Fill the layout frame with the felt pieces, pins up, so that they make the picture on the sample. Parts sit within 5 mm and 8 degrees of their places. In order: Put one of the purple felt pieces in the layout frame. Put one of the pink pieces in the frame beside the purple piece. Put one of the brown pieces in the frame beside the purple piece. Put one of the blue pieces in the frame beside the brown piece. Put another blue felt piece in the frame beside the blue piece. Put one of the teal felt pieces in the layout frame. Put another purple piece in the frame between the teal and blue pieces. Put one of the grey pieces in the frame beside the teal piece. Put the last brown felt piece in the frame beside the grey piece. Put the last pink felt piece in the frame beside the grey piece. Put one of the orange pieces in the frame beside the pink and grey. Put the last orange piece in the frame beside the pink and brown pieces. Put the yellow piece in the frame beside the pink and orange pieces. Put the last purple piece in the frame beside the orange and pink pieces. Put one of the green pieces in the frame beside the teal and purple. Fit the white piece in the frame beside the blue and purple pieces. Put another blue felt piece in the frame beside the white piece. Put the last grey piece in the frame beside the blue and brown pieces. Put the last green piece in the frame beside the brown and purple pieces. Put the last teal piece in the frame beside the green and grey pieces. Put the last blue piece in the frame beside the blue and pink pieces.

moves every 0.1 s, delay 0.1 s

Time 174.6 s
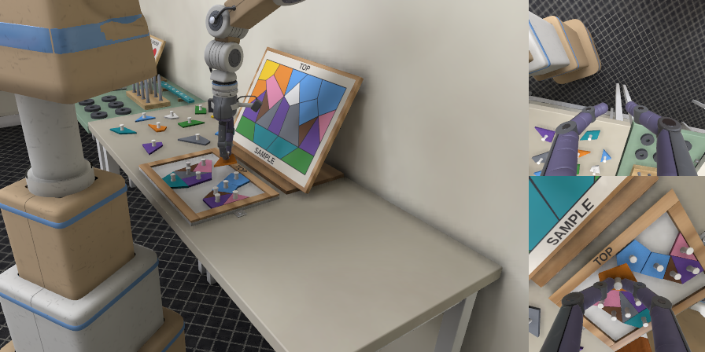C527 R480614509501600499488500401006t500490646i500513646e515511483 L340588563499600499425500566025t500521646i500479646e295494549

R490500522501481500500
R493500520500483500500
R494502514500487500500
R495505508501492500500
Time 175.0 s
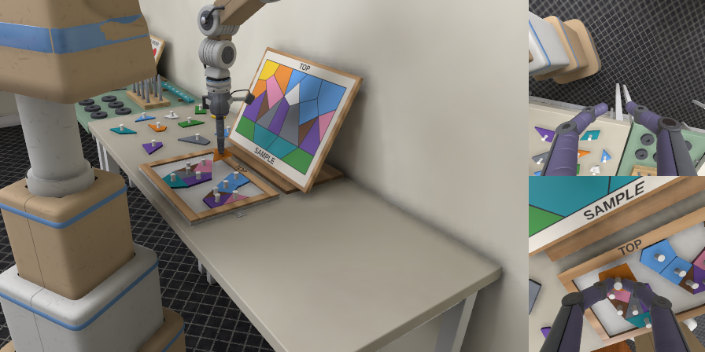C527 R476615519501600500514499401006t500490646i500513646e507511489 L340588563499600499425500566025t500521646i500479646e295494549

R498506503
R499506500
R500504498500500500500
R500503498
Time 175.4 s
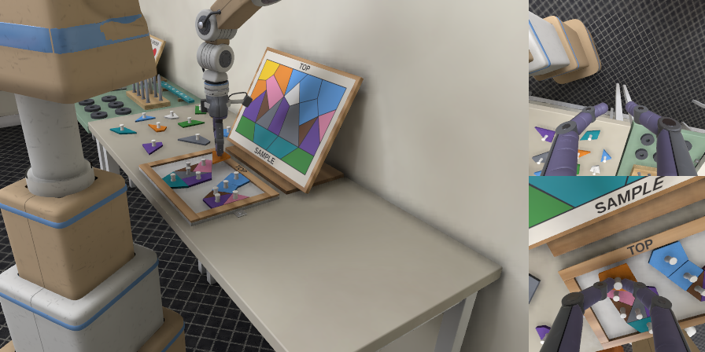C527 R475618520501600500519500402006t500490646i500513646e504513490 L340587562499600499425500566025t500521646i500479646e295494549

hold
hold
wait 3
R501499498
R502499498
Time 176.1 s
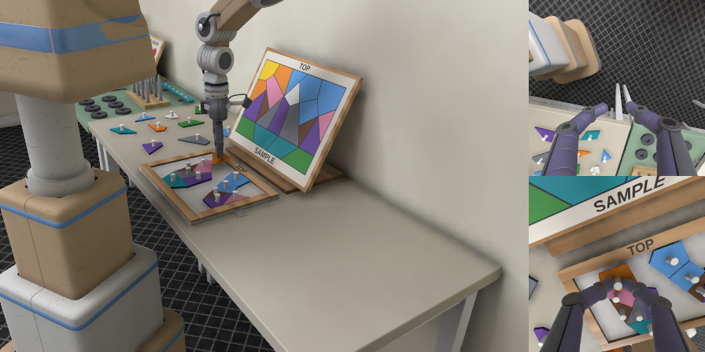C527 R475619520501600500519500402006t500490646i500513646e504513490 L340587563499600499425500566025t500521646i500479646e295494549

hold
hold
hold
R499501499
R498504500500501500500
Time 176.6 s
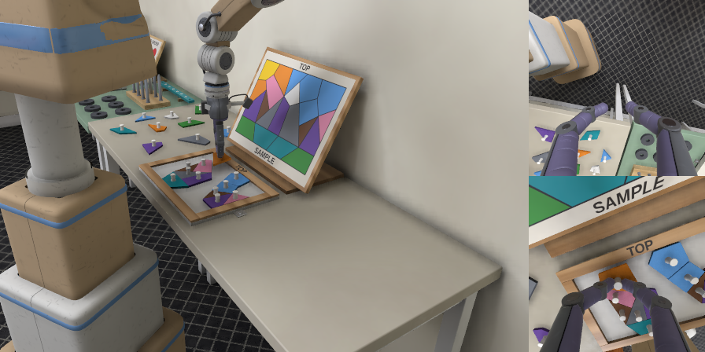C527 R475619520501600500519500402006t500490646i500513646e504513490 L340587563499600499425500566025t500521646i500479646e295494549

R498505500500502500500
R498505500
R499503499
R500502499
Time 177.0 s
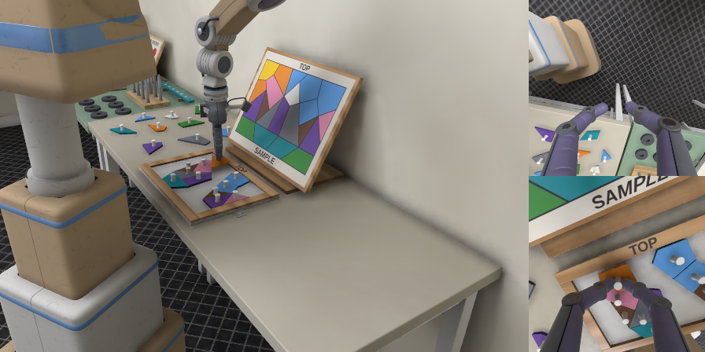C527 R474621521501600500517500401006t500490646i500513646e502515491 L340588563499600499425500566025t500521646i500479646e295494549

R501501499
R501501498
hold
hold
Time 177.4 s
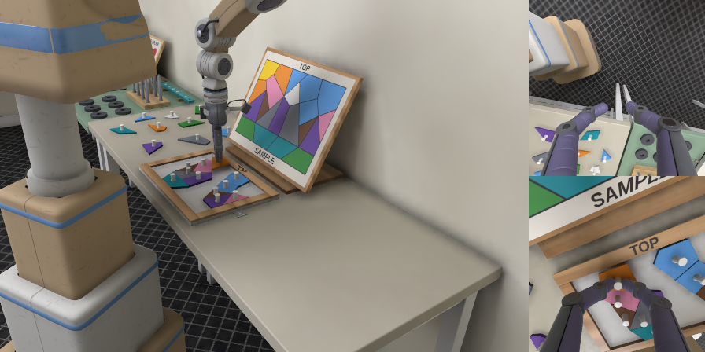C527 R475622521501600500517500401006t500490646i500513646e502516491 L340587563499600499425500566025t500521646i500479646e295494549

hold
R501499498
R501500498
R501502498500501500500
R501503498
R500502499
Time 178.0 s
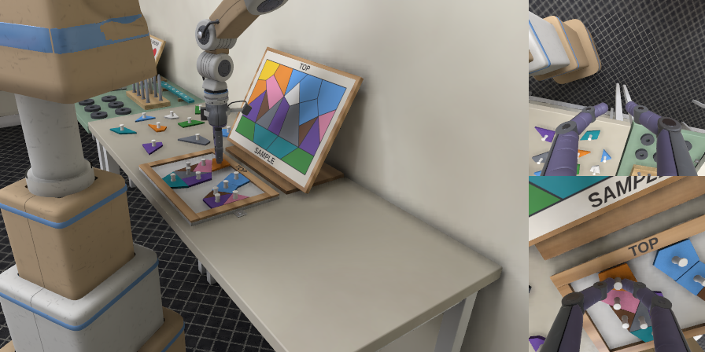C527 R475623520502600500516500401006t500490646i500513646e502517490 L340587563499600499425500566025t500521646i500479646e295494549

R499501500
R499501500
R500501499
hold
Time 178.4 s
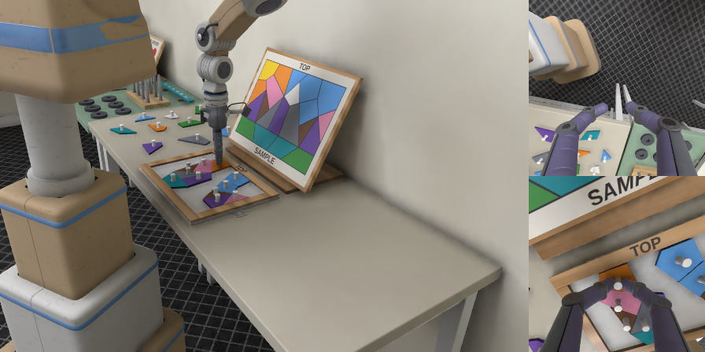C527 R475624521502600500516500401006t500490646i500513646e501518491 L340587563499600499425500566025t500521646i500479646e295494549

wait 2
Rt500501499i500498499
Rt500499500i500499500
Rt500498500i500502500
Rt500496500i500505500
Rt500490500i500508500
Rt500490500i500505500
Rt500491500
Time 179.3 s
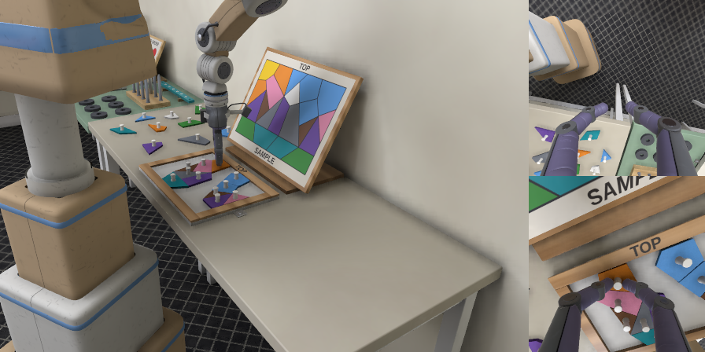C527 R475624521502600500516500401015t500485646i500517646e501518491 L340587563499600499425500566025t500521646i500479646e295494549

Rt500494500
R500499499t500498500
Rt500504500i500496499
hold
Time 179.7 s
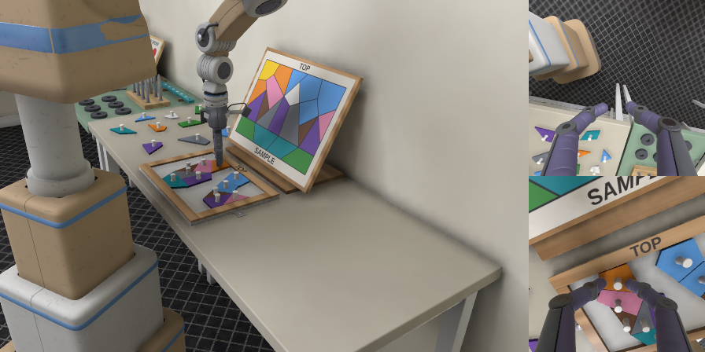C527 R475624521502600500516500401027t500476645i500520646e501518491 L340587563499600499425500566025t500521646i500479646e295494549

hold
Rt500503500i500498500
R500496498t500499501i500503502
R500490498i500504501
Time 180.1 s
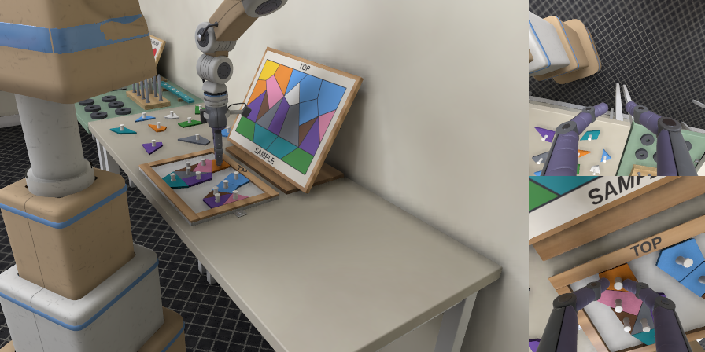C527 R474624521502600500516500401018t500482645i500516645e501518491 L340587563499600499425500566025t500521646i500479646e295494549

R501483499e503486502
R501478498
R502472497
R503465495500501500500
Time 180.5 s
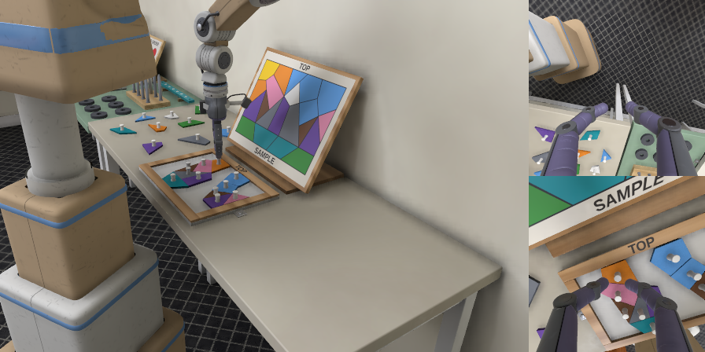C527 R474617520502600500516500401023t500480646i500520646e503513491 L340587563499600499425500566025t500521646i500479646e295494549

R507460489500504501500
R513461480500507501500
R518467469499510500500
R521476460499513500500
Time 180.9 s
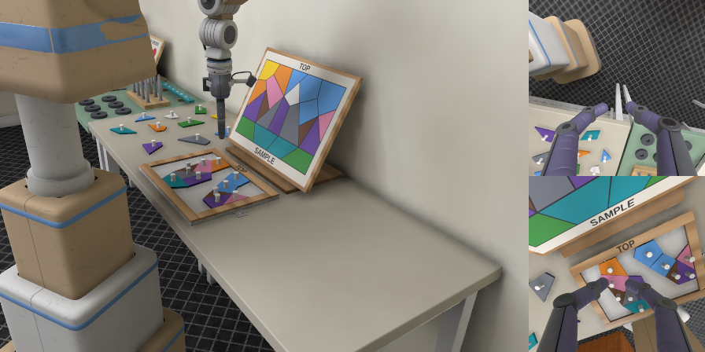C527 R478602515501600501509501400023t500480646i500520646e511503487 L340588563499600499425500566025t500521646i500479646e295494549

R524485455499515501500
R525492453499516501500
R526497453499516500500e528496463
R526498454499516500500
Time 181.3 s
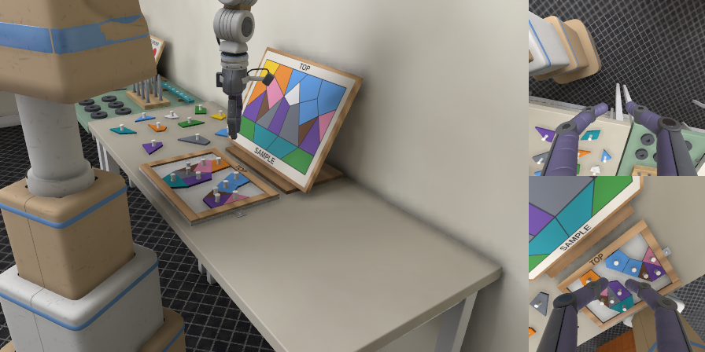C527 R488596497501600501487501401023t500480646i500520646e525498473 L341587562499600499425500566025t500521646i500479646e295494549

R523497458499514500500
R522496461500513500500
R518495467500511500500
R513495475499509500500
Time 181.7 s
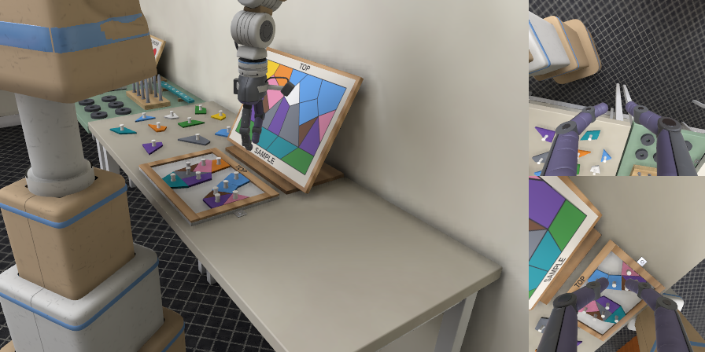C527 R499595479501600501466501406023t500480646i500520646e536497451 L341587562499600499425500566025t500521646i500479646e295494549

R509496482499507500500
R507497487500505500500
R506497489500503500500
R505496491500502500500
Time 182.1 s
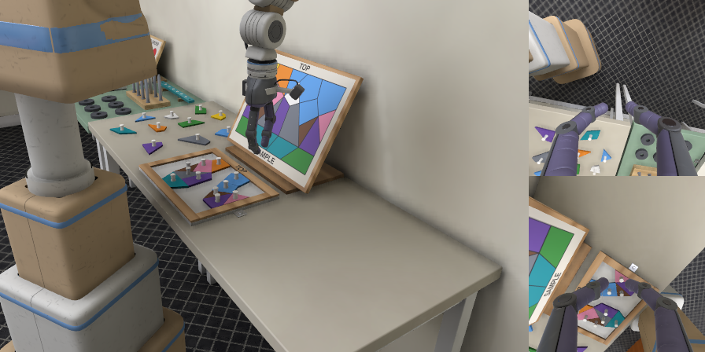C527 R502594473500600500458501409023t500480646i500520646e538497444 L341587562499600499425500566025t500521646i500479646e295494549

R504496493500502500500
R502497495
R501498496500501500500
hold
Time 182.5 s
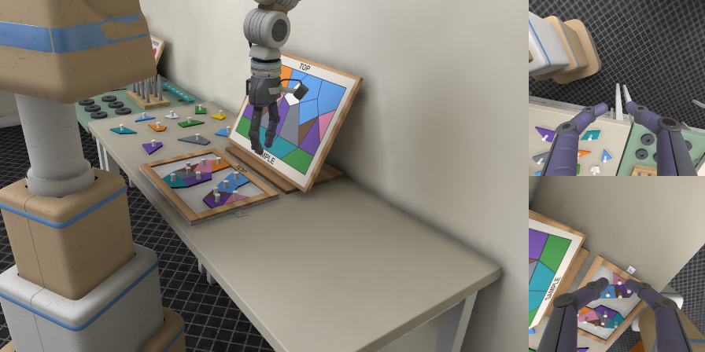C527 R504593471500600500456500410023t500480646i500520646e539497440 L341587562499600499425500566025t500521646i500479646e295494549

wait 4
R499499499
hold
hold
hold
B500500498
B500500491
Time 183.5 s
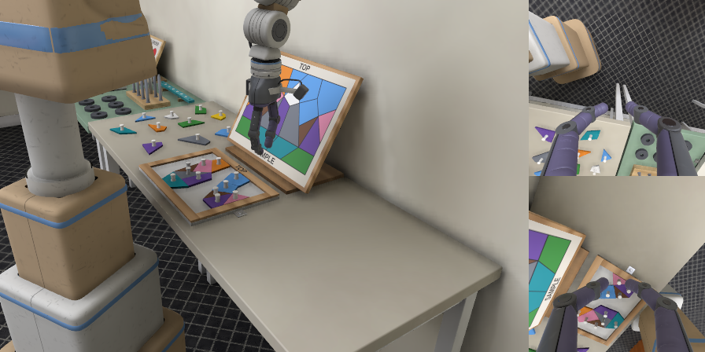C527 R504593471500600500456500410023t500480646i500520646e539497439 L341587562499600499425500566025t500521646i500479646e295494549

B500500482
B500500473
R500499499 B500500464
B500500454
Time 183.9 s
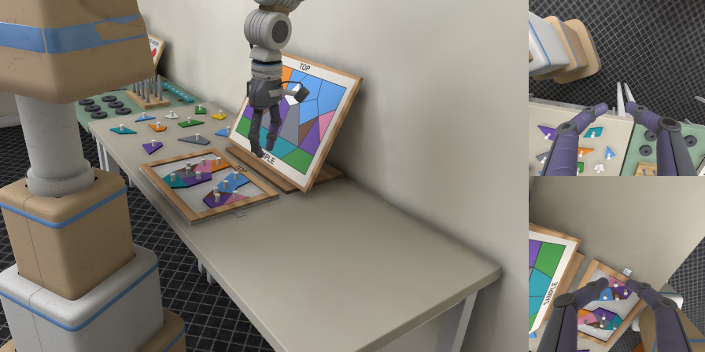C527 R504593466500600500452500412023t500480646i500520646e538497433 L346587565499600499429500570025t500521646i500479646e300494554

B500499446
B500499438
B500500432
B500500426
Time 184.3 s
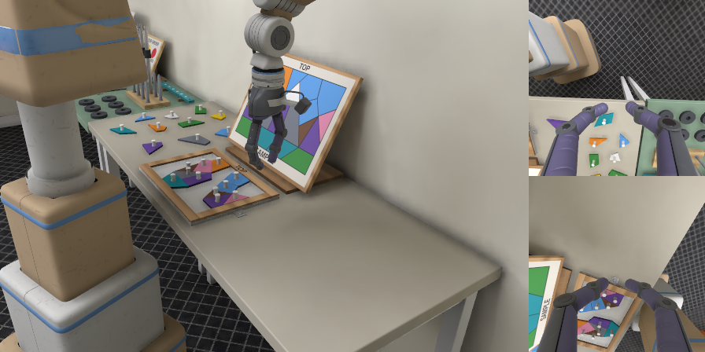C527 R505593450500600500439500421023t500480646i500520646e533497412 L363587572499600499440500580025t500521646i500479646e316494568

B500500423
B500500419
B500500417
B500500417
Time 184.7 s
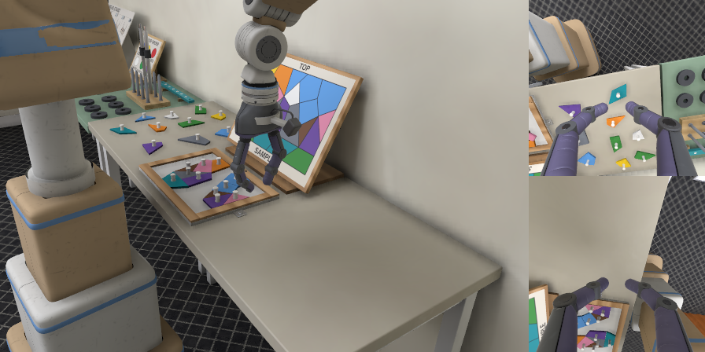C527 R501593427500600500423500437023t500480646i500520646e520497384 L391587578498600499460500592025t500521646i500479646e344494585

B500500418
B500499419
B500499423
B500500427
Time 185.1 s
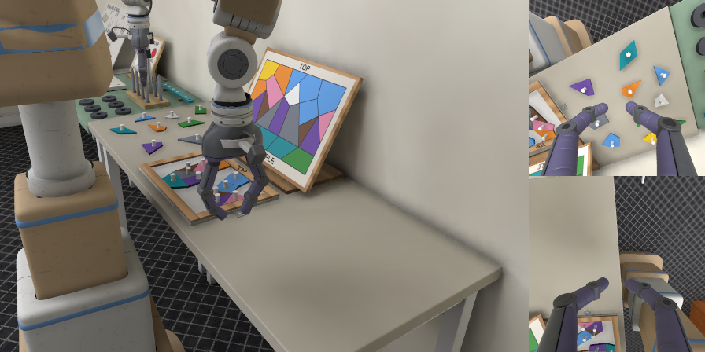C527 R491593403500600500409501458023t500480646i500520646e498497357 L421587577498600500483500599025t500521646i500479646e377494595

B500500431
B500500435
B500500442
B500500450
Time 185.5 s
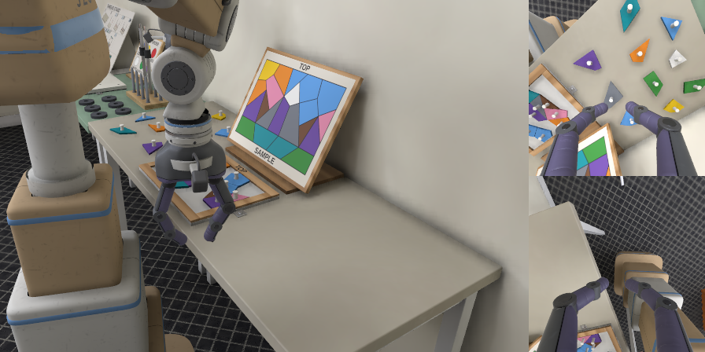C527 R478593386501600500403501477023t500480646i500520646e476497339 L445587570498600500504500600025t500521646i500479646e406494597

B500500460
B500500469
B500500478
B500500487
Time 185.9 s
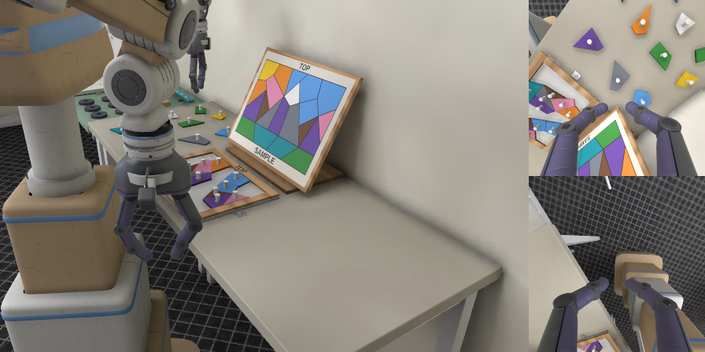C527 R469593377501600500401501489023t500480646i500520646e461497331 L459587564498600500516500599025t500521646i500479646e424494595

hold
hold
hold
L495501502500501500500
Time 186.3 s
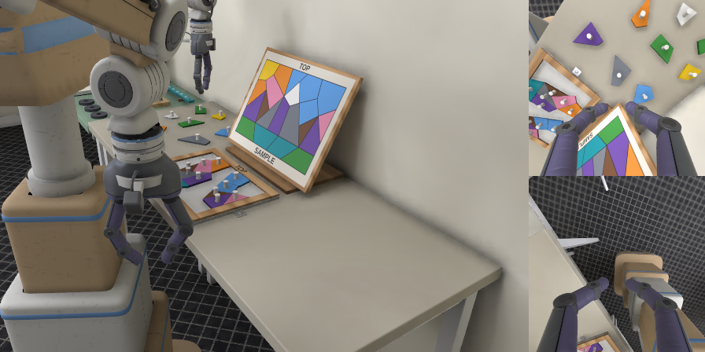C527 R467593375500600500400500492023t500480646i500520646e458497329 L462587563498600500519500598025t500521646i500479646e427494595

L490504505500503500500
L485507508500504500500
L481508511500505500500
L476509516500508500500
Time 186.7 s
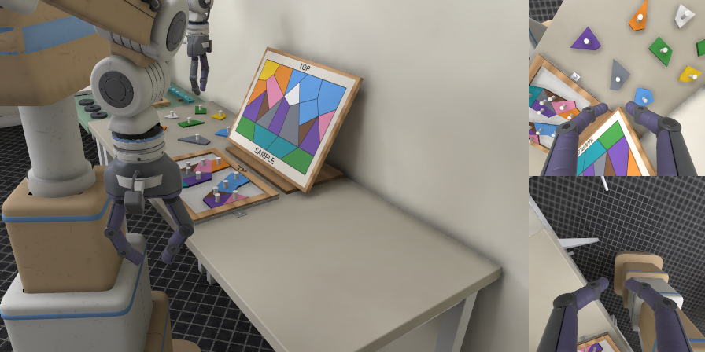C527 R467593376500600500400500492023t500480646i500520646e458497329 L458589565498600500522500598025t500521646i500479646e423496596

L471509520500510499500
L464510522500511499500
L460511524500512500500
L460512525500512500500
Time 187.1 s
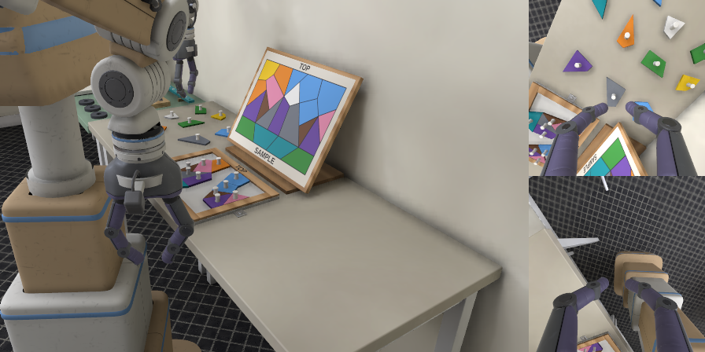C527 R467593376500600500400500492023t500480646i500520646e458497329 L446594572499600500535500594025t500521646i500479646e407500599

L461514526501512500500e454503498
L462517526501512500500
L464522524500511500500
L471526518500509499500e486497497
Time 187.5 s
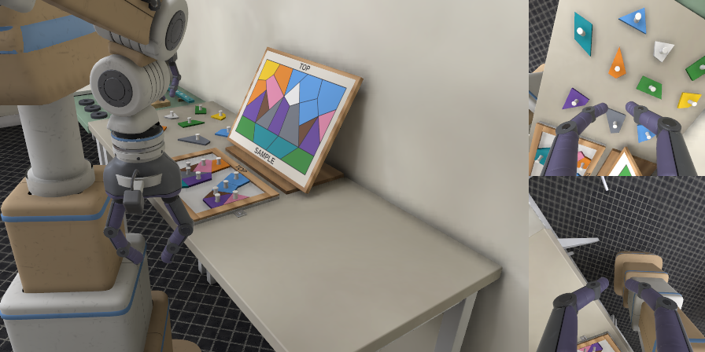C527 R467593376500600500400500492023t500480646i500520646e458497330 L430600583498600500551501586025t500521646i500479646e388502598

L481527511501506499500
L490523505501504500500e515498503
L496518501
L498514500
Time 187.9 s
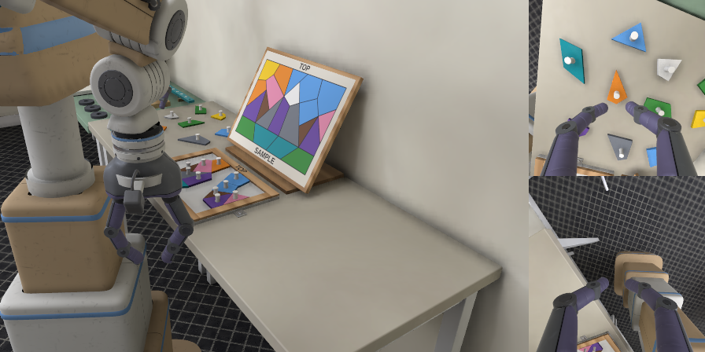C527 R467593376500600500400500492023t500480646i500520646e458496330 L421613589498600500559501580025t500521646i500479646e389501598

L499512499
L498509499
L499506499
L499504500
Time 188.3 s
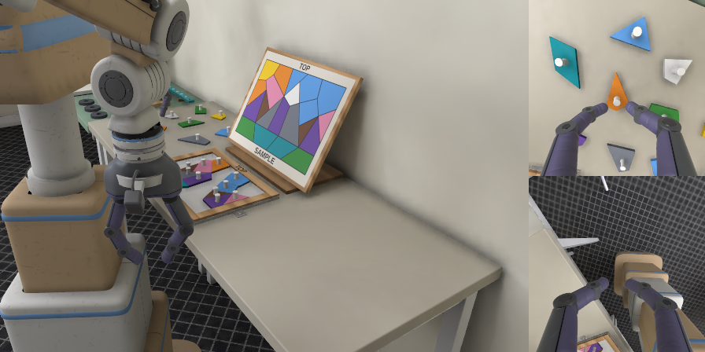C527 R467593376500600500400500492023t500480646i500520646e458497330 L421618589498600501559500581025t500521646i500479646e393502599

L499502500
L499501499
hold
hold
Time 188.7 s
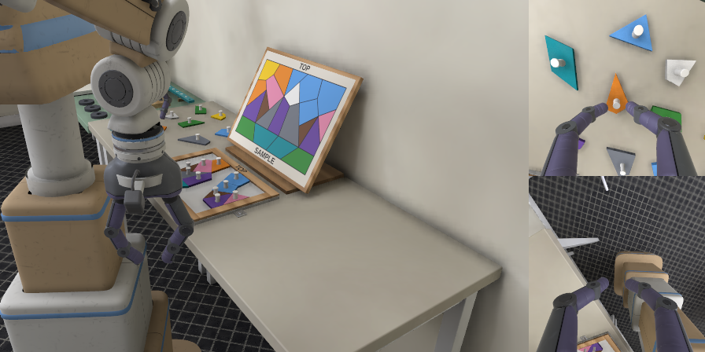C527 R467593376500600500400500492023t500480646i500520646e458497330 L421620589499600501559500581025t500521646i500479646e395502599

hold
hold
L500498499
hold
L500498499
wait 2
L500502499
L500505498
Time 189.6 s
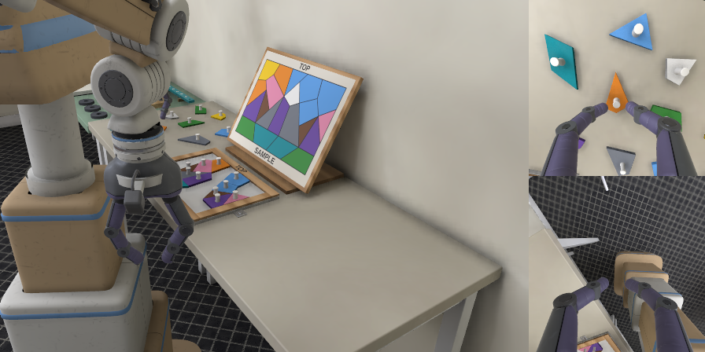C527 R467593376500600500400500492023t500480646i500520646e458497330 L421620589499600501559500581025t500521646i500479646e395502599

L500506498
L499506499
L499505499
L499504499
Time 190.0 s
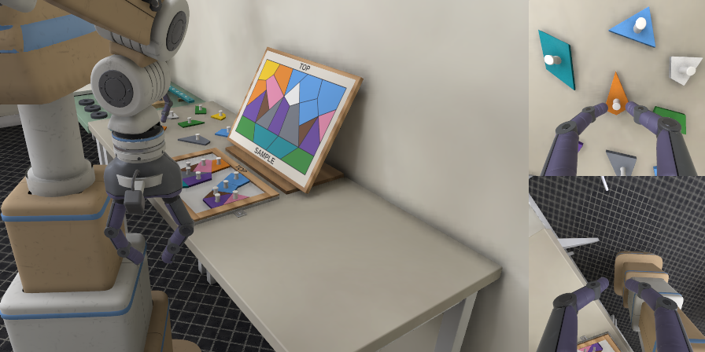C527 R467593376500600500400500492023t500480646i500520646e458497330 L421623589499600501559500581025t500521646i500479646e399504599

hold
L498500500
hold
L499499499
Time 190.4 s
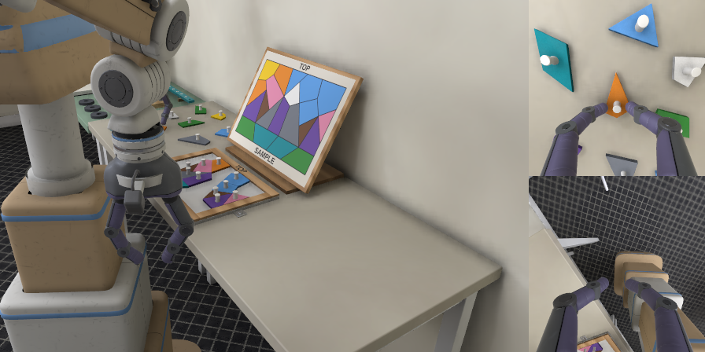C527 R467593376500600500400500492023t500480646i500520646e458497330 L421624589499600501559500581025t500521646i500479646e401504599

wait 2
Lt500494500i500505500
hold
Lt500494499
Lt500494500i500505500
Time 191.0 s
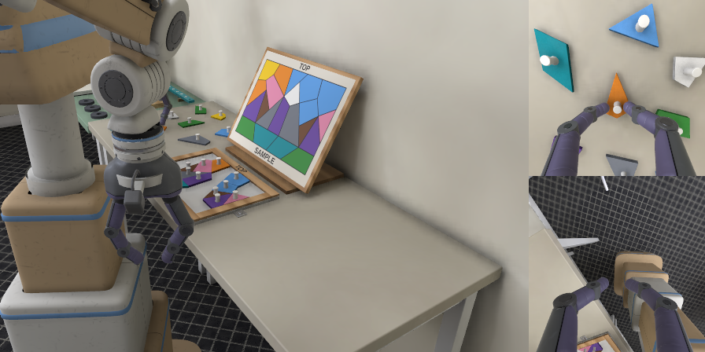C527 R467593376500600500400500492023t500480646i500520646e458497330 L421624589499600501559500581017t500516646i500482646e401504599

Lt500495500i500505500
Lt500495500i500505500
Lt500498499i500502499
Lt500497498i500505498
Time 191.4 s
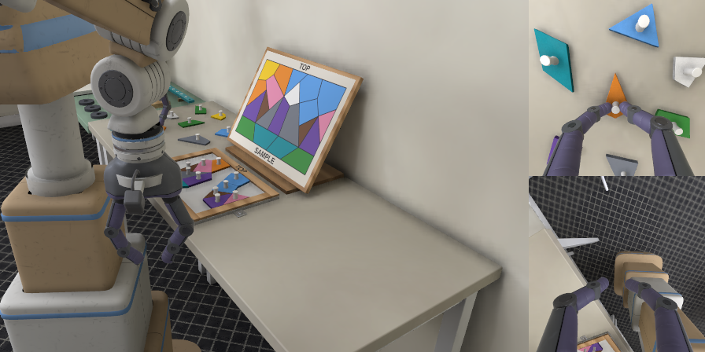C527 R467593376500600500400500492023t500480646i500520646e458497330 L421624589499600501559500581009t500511647i500486647e401504599

hold
Lt500496499i500506498
hold
hold
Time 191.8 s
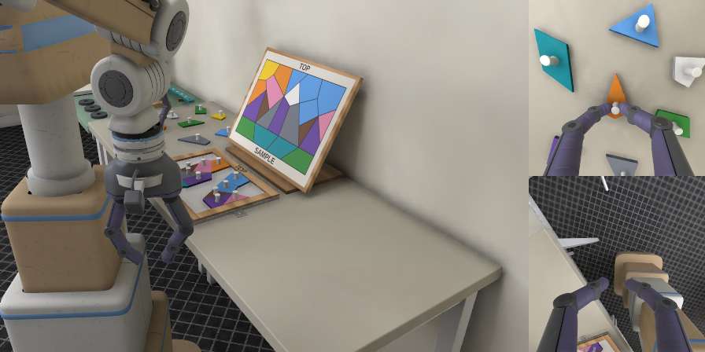C527 R467593376500600500400500492023t500480646i500520646e458497330 L421624589499600501559500581007t500511646i500487646e401504599

L500493499
L501486499
L501480498
L502476495500498500500
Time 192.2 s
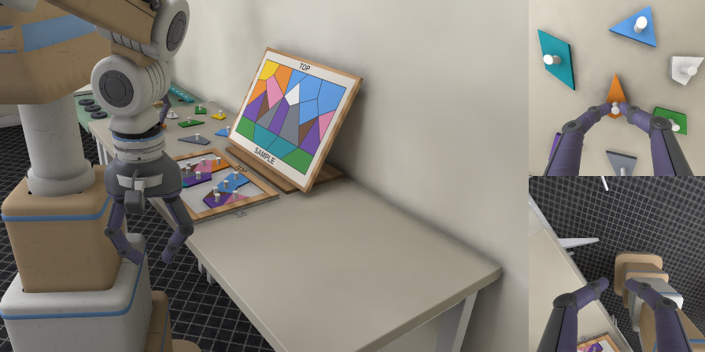C527 R467593376500600500400500492023t500480646i500520646e458497330 L422622589499600501559500581007t500510646i500487646e398503599

L509480481500492500500e499496500
L518487466500487500500
L525493456500483500500e535508501
L525496453500482500500
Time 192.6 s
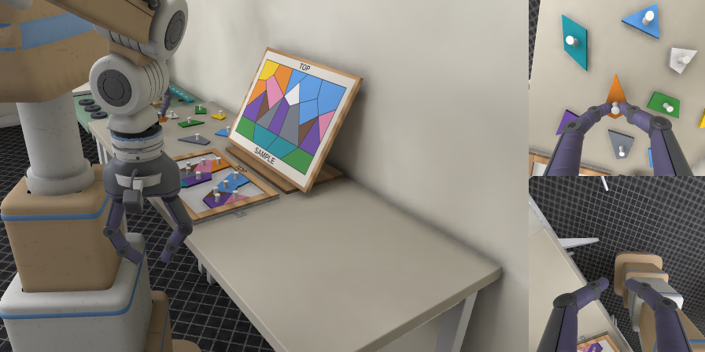C527 R467593376501600500400501492023t500480646i500520646e458496330 L426614581499600501550500586007t500510646i500487646e397501599

L525497452500481500500e546516495
L524497452499481500500
L523498452499481500500
L526497453500481500500
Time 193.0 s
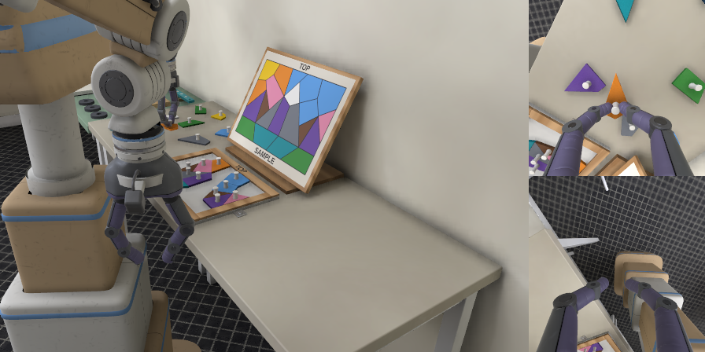C527 R467593376500600500400500492023t500480646i500520646e458496330 L437613561499600500526500597007t500510646i500487646e415508597

L526498454500481501500
L526499454500481500500e556513468
L523501457500481500500
L520502463500483500500
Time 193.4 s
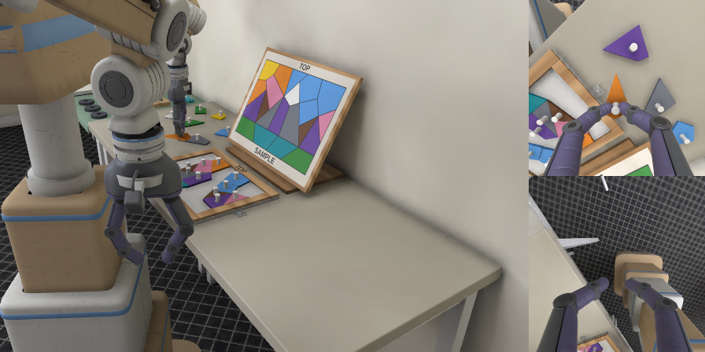C527 R467593376500600500400500492023t500480646i500520646e458497330 L449613542499600500499500600006t500510646i500487646e439515587

L516502470500486500500
L512501477500490500500
L508502485499494500500
L505504491499496499500
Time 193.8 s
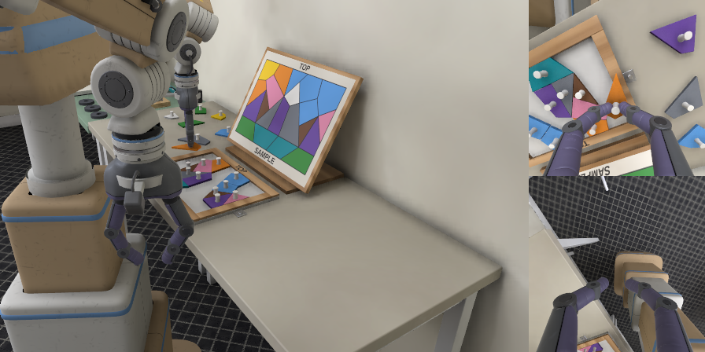C527 R467593375500600500400500492023t500480646i500520646e458497330 L457614528499600500478500598006t500510646i500487646e452519575

L501506495
L499506499
L499504501500500500500
L499502501
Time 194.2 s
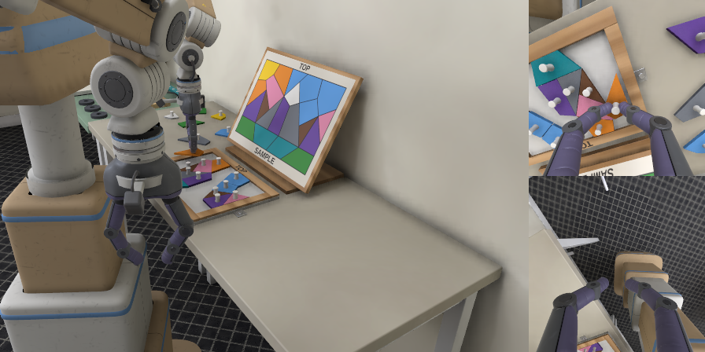C527 R467593375500600500400500492023t500480646i500520646e458497329 L458617526499600499475500597006t500510646i500487646e453521572

hold
hold
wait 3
L499500501
hold
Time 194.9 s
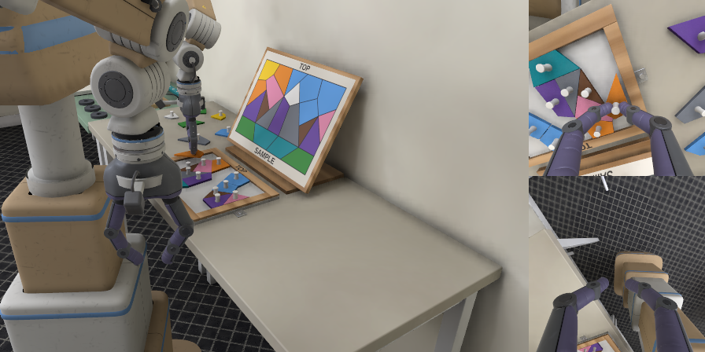C527 R467593375500600500400500492023t500480646i500520646e458497329 L458617526499600499475500597006t500510646i500487646e453521572

L498499501
hold
hold
L498501501
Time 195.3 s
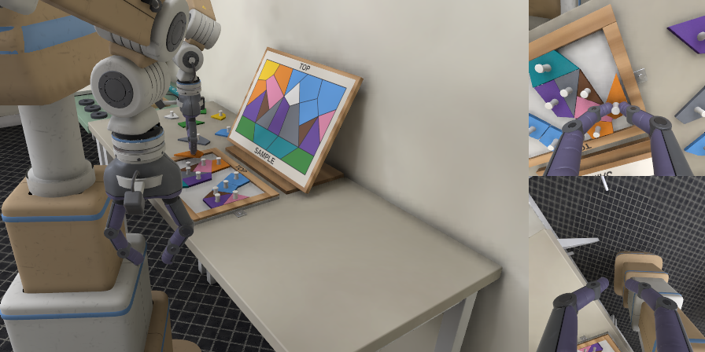C527 R467593375500600500400500492023t500480646i500520646e458497329 L458618526499600499475500597006t500510646i500487646e453521573

L497503501
L497504501
L497504501500499500500
L498503500
